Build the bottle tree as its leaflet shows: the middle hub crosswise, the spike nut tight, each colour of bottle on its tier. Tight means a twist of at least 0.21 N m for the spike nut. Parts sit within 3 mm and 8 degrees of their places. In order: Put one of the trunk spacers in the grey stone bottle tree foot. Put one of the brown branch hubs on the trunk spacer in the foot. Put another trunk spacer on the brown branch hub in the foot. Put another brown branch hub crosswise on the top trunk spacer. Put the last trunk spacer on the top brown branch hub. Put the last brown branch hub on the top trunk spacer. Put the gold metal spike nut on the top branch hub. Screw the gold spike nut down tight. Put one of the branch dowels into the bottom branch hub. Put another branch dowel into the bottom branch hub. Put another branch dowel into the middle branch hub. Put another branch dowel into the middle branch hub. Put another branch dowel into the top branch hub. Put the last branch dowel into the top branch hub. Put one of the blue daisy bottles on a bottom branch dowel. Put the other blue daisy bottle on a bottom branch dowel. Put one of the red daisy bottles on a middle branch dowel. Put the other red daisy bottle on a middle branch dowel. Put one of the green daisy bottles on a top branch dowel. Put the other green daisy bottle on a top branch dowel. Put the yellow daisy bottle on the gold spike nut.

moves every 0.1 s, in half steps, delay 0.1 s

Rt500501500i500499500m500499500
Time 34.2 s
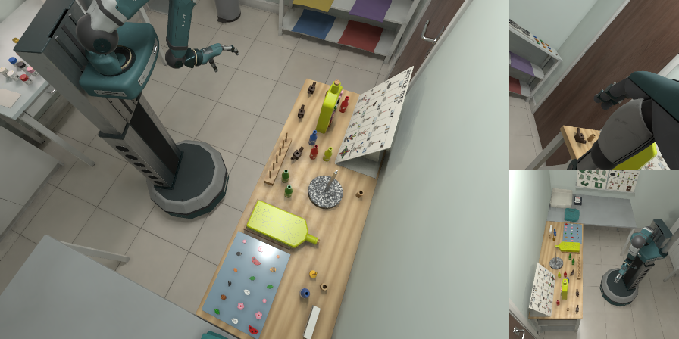C566 R448723476541588525579452538096t515488623i521606624m504606625e431607462

R508504487494502497500t500512501i500488501m500488500
R520510466484504496500t500512501i500485501
R535518444473504493500t500514500i500487500m500488500
R549524423463506492500t500512500i500489500m500488500
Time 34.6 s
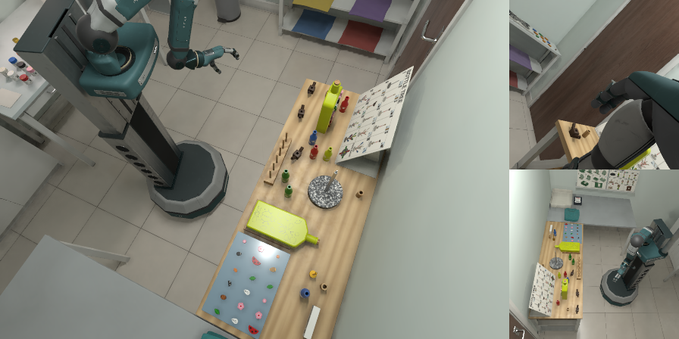C566 R451725471543589517579454541079t515499624i521592625m504595625e432607460

R557530408457506493500t500513500i500488500m500488500
R560532402454506495500t500514500i500488500m500488500
R562532401454504497500t500506500i500495500m500489500
R564532399454502499500t500503500i500495500m500495500
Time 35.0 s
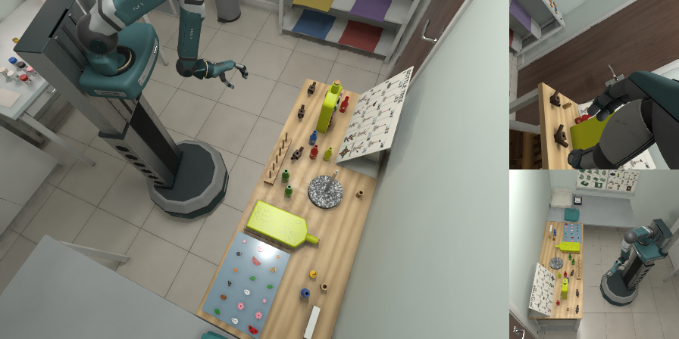C566 R463731451548587488578464551049t515515624i521578625m504580625e438608446

R564532397454500501500t500502500m500496500
R562532397453498505500t500503500
R558530402457496505500i500498500
R550528413463496506500t500507499i500495499m500496499
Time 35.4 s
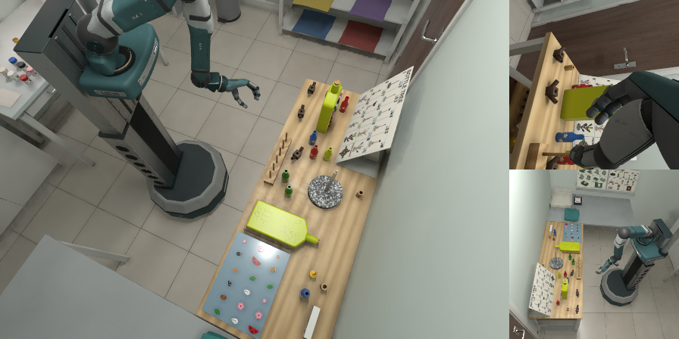C566 R477738429547579460578485561042t515518624i521574625m504575625e441611432

R540522432471496505500t500501500i500501500m500499500
R528514453479496504500i500502500m500501500
R515508472490498503500
R506502487496500502500m500501500
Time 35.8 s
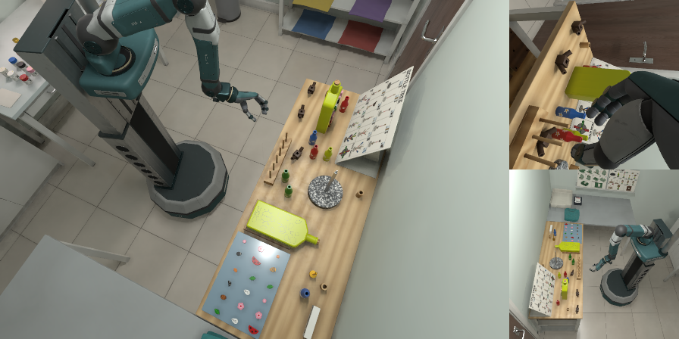C566 R484742415546571447576499565039t515520624i521574625m504574625e443614423

R500500496
hold
hold
B504500500
B515500500
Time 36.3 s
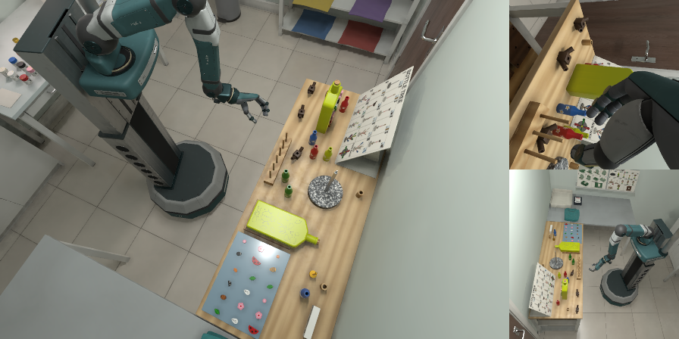C566 R485742414546571446576500565040t515520624i521574625m504574625e443614422

B530500500
B543500500
B552500500
B558500500
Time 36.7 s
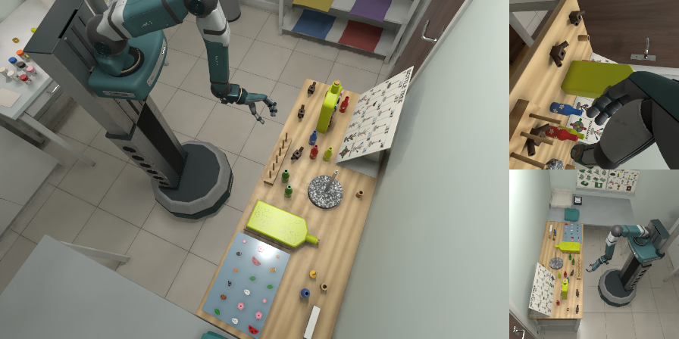C566 R496742413546571446576500565040t515520624i521574625m504574625e454614420

B560500500
B557500500
B550500500
B539500500
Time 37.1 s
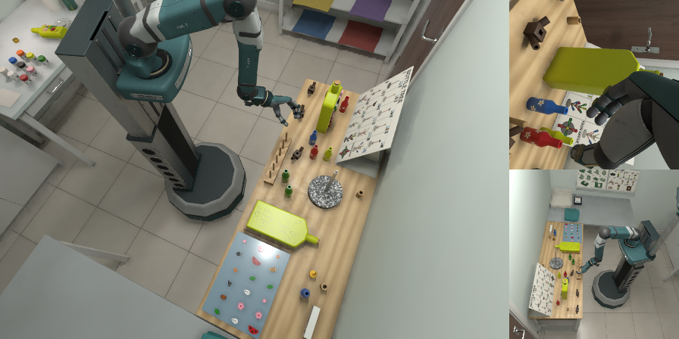C566 R521743409546571446576500565040t515520624i521574625m504574625e479614417

B525500500
B511500499
B507500490
B512500473
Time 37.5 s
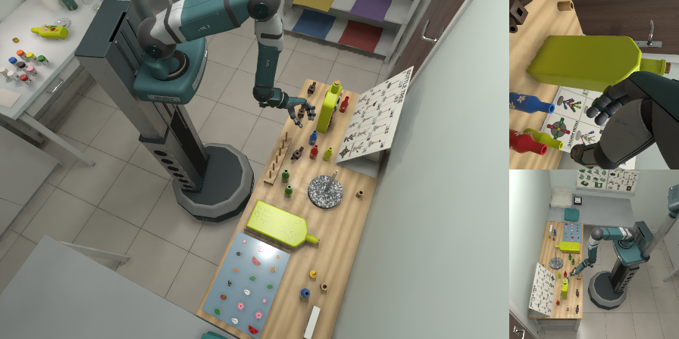C566 R533743407545571446576500565040t515520624i521574625m504574625e490614415

B521499455
R507504495 B527499443
B530498438
B528498440
